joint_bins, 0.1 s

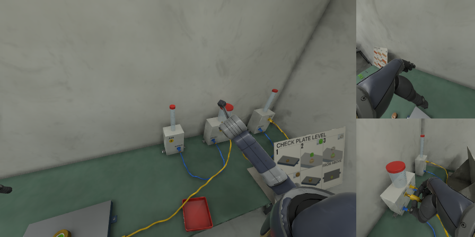R joints 67 51 -67 111 7 -97 106, 520 -407 224, 60 4 -80, 9 -100 2, 3, tips 18 34 106, 18 57 108, 7 45 62, -10 43 55, -23 42 51. L joints 84 55 -48 124 39 -93 57, 440 420 314, 47 -12 -87, -62 -75 -23, 96, tips 15 12 123, 21 -106 124, 4 -106 125, -13 -107 122, -28 -104 102. Torso joints 590. Base. Camera 115 -26 665, 76 -24 -61, -30 -95 0

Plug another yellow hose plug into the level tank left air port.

127 127 123 116 124 129 127 0 128 128 128 128 128 128 128 128 128 128 128 128 128 128 128 128 128 128 128 128 128 128 255 128 128 128 128 128 128 128 128 128 128 128 128 128 128 128 128 128 128 128
